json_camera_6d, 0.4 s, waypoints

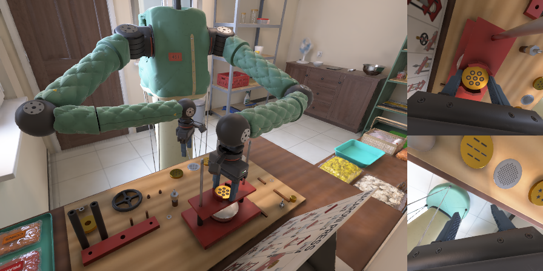R -80 68 970, -2 87 49, -25 47 -85, 68. L 63 170 628, -6 89 46, -70 -37 61, 55. Base. Camera 571, 3 -87 -49
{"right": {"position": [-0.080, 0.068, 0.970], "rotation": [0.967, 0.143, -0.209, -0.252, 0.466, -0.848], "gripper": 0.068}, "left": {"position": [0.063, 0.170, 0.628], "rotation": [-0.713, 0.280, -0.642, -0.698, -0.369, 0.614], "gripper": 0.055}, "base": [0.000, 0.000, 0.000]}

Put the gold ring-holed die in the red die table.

{"right": {"position": [-0.080, 0.067, 0.970], "rotation": [0.967, 0.142, -0.209, -0.252, 0.466, -0.848], "gripper": 0.068}, "left": {"position": [0.063, 0.172, 0.629], "rotation": [-0.713, 0.279, -0.643, -0.698, -0.368, 0.614], "gripper": 0.045}, "base": [0.000, 0.000, 0.000]}
